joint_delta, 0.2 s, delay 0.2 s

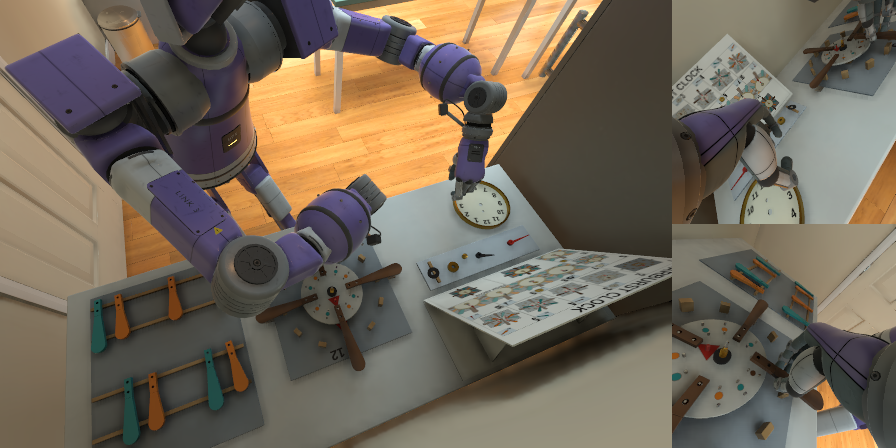R joints 101 7 -109 98 98 -102 -144, 322 -28 58, 0 -1 -100, -54 -84 1, 12, tips 14 32 124, 24 59 125, 6 60 125, -10 43 56. L joints 48 63 -24 97 90 -67 -41, 476 318 119, 0 0 -100, -59 81 0, 21, tips 17 -21 107, 17 -72 108, 6 -43 74, -10 -40 66. Torso joints 459. Base. Camera 540 -245 785, -29 38 -88, 76 65 3

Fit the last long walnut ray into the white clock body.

R491483494483483502478488t501512497i499495499m500494497r500500500 L499500500500501501499501t500501500i500500500m500500500r500500500 B500500500
